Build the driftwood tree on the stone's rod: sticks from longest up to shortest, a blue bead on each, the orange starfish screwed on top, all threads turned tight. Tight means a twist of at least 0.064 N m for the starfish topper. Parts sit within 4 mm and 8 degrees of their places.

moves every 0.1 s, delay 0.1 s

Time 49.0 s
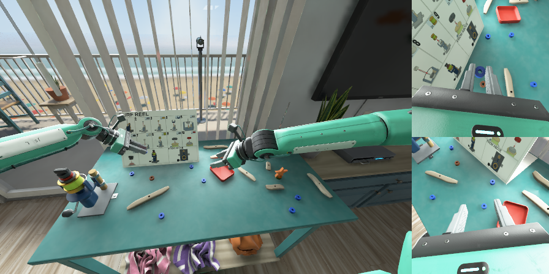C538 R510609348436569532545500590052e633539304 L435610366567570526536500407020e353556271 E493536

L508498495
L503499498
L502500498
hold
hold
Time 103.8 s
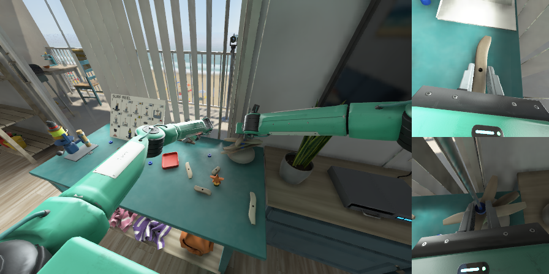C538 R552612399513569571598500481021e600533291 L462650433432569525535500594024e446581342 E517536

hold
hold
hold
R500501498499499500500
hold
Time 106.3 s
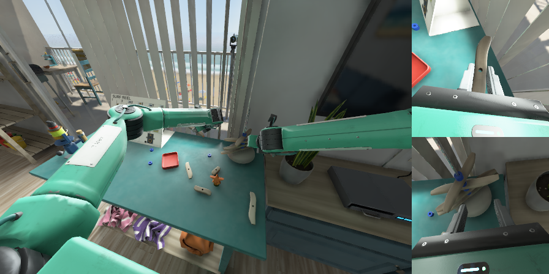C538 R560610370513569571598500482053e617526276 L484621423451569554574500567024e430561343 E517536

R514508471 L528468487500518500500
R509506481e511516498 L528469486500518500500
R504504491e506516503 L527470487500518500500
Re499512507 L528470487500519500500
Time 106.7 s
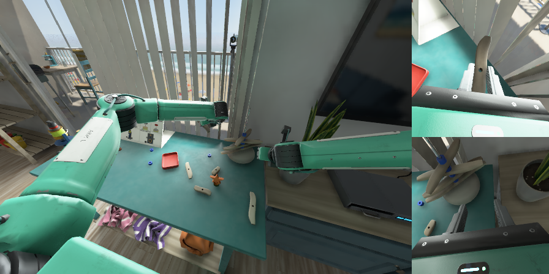C538 R566614358513569571598500482053e626529269 L496607418468568565590500544024e427552343 E517536

L528470486500519500500
L528469485500518500500
L528469484500518500500
L528471484500518500500
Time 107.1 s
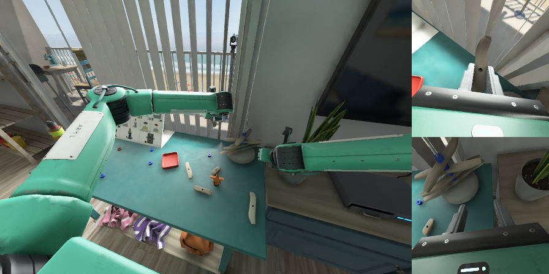C538 R567614357513570571598500481053e627530269 L509593412487568572598500518024e426545341 E517536

L529470484500519500500
L529471484499519500500
L529471484500518499500
L529472482500518499500e515497501
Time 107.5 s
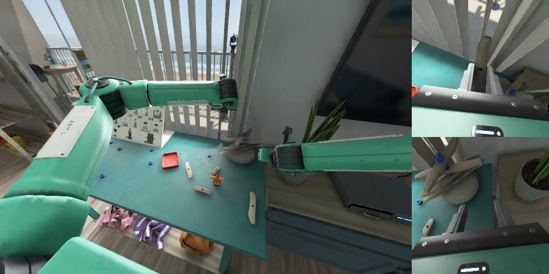C538 R567614358513570571598500481053e627530269 L523578405510568572599501486024e425538340 E517536

L530473481500519500500
L531475481500519500500
L531483480499519500500
L532490480499518500500
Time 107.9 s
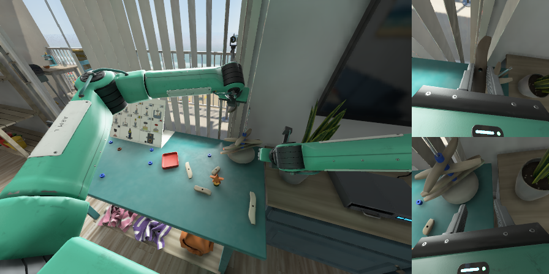C538 R567614358513570571598500481053e627530269 L536567398529568567591501459024e428535339 E517536

L531498481499517500500
L528504482499515500500
L520506486499511500500
L512505490499507500500
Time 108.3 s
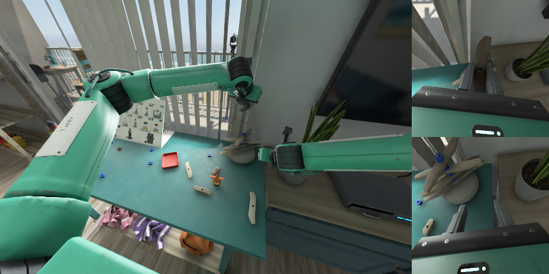C538 R567614358513570571598500481053e627530269 L549567390544569557579500439024e432537340 E517536

L505503494e515510504
L501501497500501500500e513507503
hold
hold
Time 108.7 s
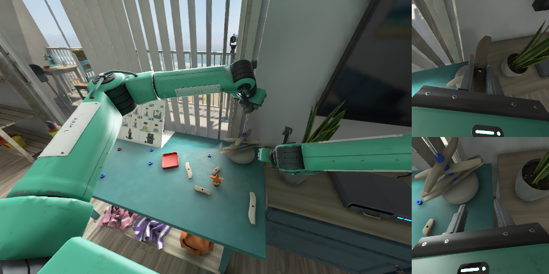C538 R567614357513570571598500481053e627530269 L551568389546569555576500435024e433537340 E517536

hold
hold
L498500498
hold
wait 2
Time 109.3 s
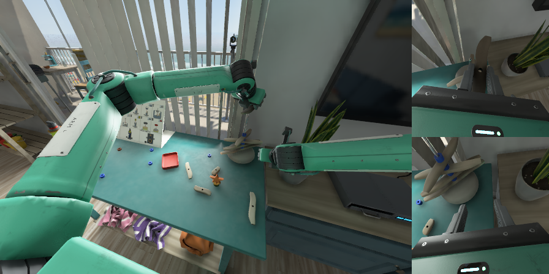C538 R567614357513570571598500481053e627530269 L551568389546569555576500435024e432536340 E517536

L500502510
L501503521
L501504521
L501503515
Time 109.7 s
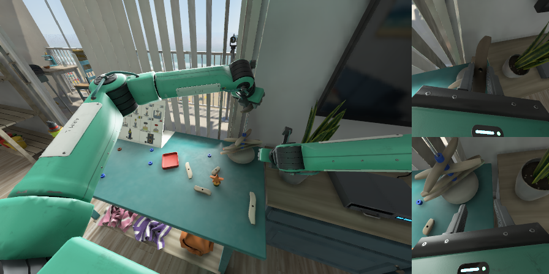C538 R567614358513570571598500481053e627530269 L551568394546570555576500435024e433538340 E517536

L500503508
L500503503
L499504500
L500504498
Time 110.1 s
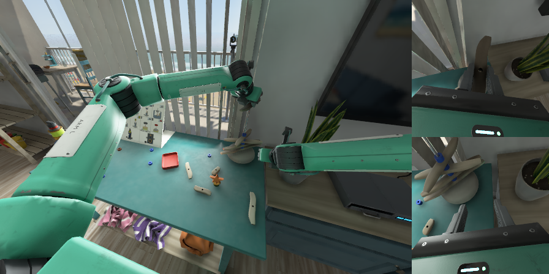C538 R567614357513570571598500481053e627530269 L552570399546570555576500435024e435539341 E517536

L500503498
L500503498
L499504498
L499504498
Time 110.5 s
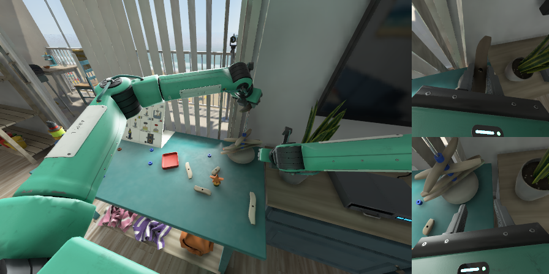C538 R567614357513570571598500481053e627530269 L552571399546569555576500435024e435540341 E517536

L499504498
L499504498
L500503498
hold
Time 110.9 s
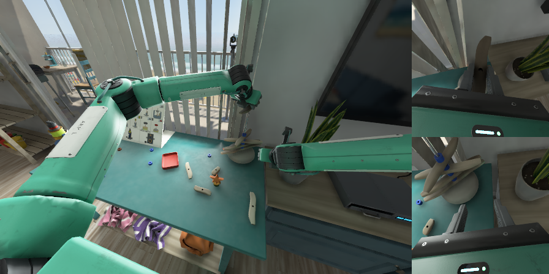C538 R567614357513570571598500481053e627530269 L552573399546569555576500435024e435541341 E517536

hold
hold
L499506498
L499515498
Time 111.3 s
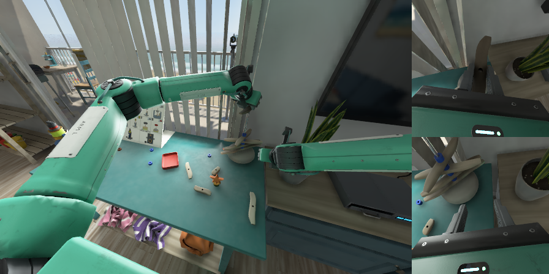C538 R567614357513570571598500481053e627530269 L552574399546570555576500435024e435541341 E517536

L499530498
L499542498
L499550498e514533506
L499553498e514533505
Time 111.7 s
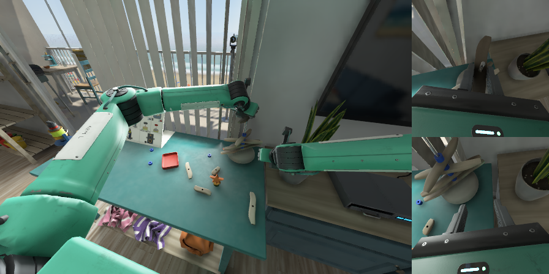C538 R567614357513570571598500481053e627530269 L552591399546570555576500435024e434549343 E517536

L499548498e513534504
L499541497e513531503
L499529497e514524502
L499516498
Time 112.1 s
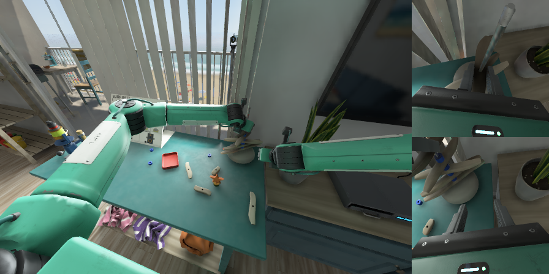C538 R567614357513570571598500481053e627530269 L552607399546570555576500435024e434557343 E517536

L499507498
hold
hold
hold
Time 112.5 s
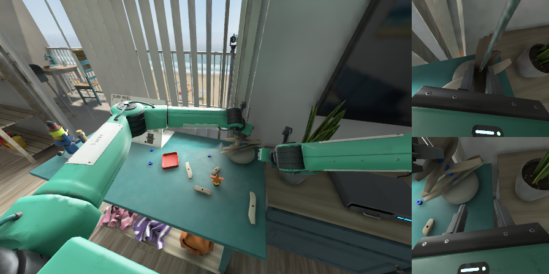C538 R567614357513570571598500481053e627530269 L552610399546569555576500435024e435559344 E517536

L500501498500500500528
hold
hold
hold
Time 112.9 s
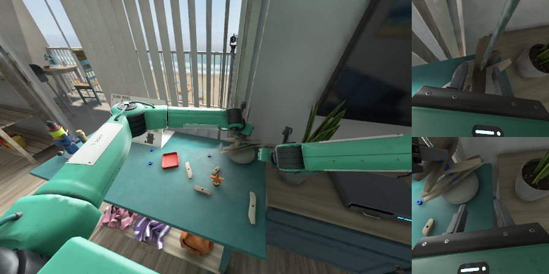C538 R567614357513570571598500481053e627530269 L552610399546569555576500435052e435559344 E517536

L498498496
L495494493
L490488488
L485480482
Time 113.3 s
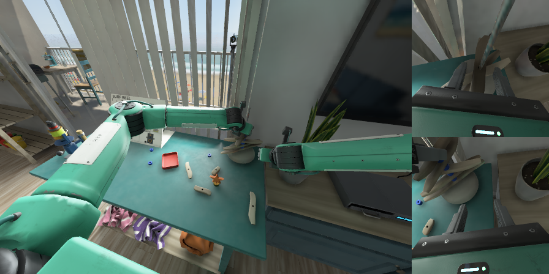C538 R567614357513570571598500481053e627530269 L550608397546569555576500435052e433558344 E517536

L482476477
L480475475
L483480478e491492498
L488486485
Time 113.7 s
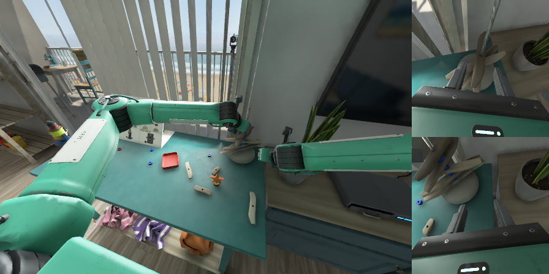C538 R567614357513570571598500482053e627530269 L543598388547569555576500435052e425554342 E517536

L494493491
hold
hold
hold
hold
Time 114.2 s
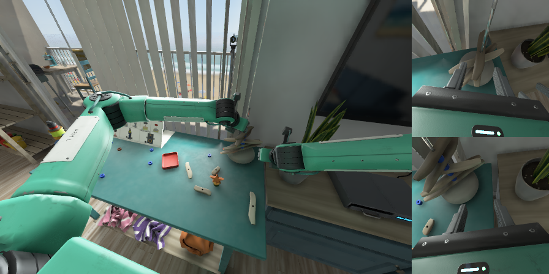C538 R567614358513570571598500481053e627530269 L540595386547569555576500435052e421550341 E517536

B500504500
B500514500
B500528499
B500542499
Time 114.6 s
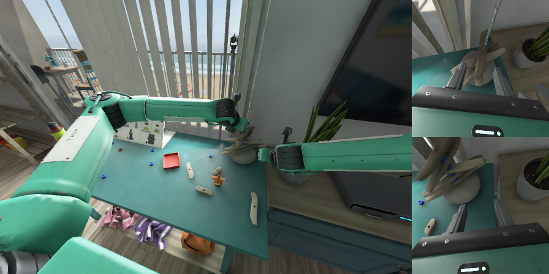C538 R566614358513570571598501482053e625530269 L540595386546569555576501435052e419550342 E517536

B500552499
B501558499
B501559499
B500554499
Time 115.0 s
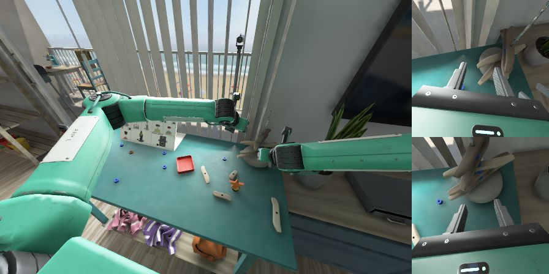C538 R567614358513570571598500482053e627530269 L540595386547569555576500435052e421550341 E517536

B500545499
B500535499
B500521500
hold
